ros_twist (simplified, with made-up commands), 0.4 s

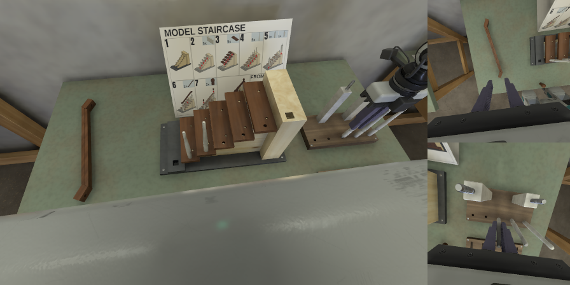R 404 -506 828, 0 -1 -100, -3 -100 1, 12. L 391 379 1078, 0 0 -100, 0 -100 0, 35. Base. Head -8 62. Camera 134 -9 1336, 47 -6 -88, -14 -99 0

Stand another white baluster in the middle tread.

right_twist: {linear: {x: -0.043, y: 0.164, z: 0.136}, angular: {x: 0.00, y: 0.00, z: 0.00}}
right_gripper: {position: 0.000}
left_twist: {linear: {x: 0.000, y: 0.000, z: 0.000}, angular: {x: 0.00, y: 0.00, z: 0.00}}
left_gripper: {position: 0.035}
cmd_vel: {linear: {x: 0.000, y: 0.000}, angular: {z: 0.000}}
head: {pan: 0.00, tilt: 0.00}
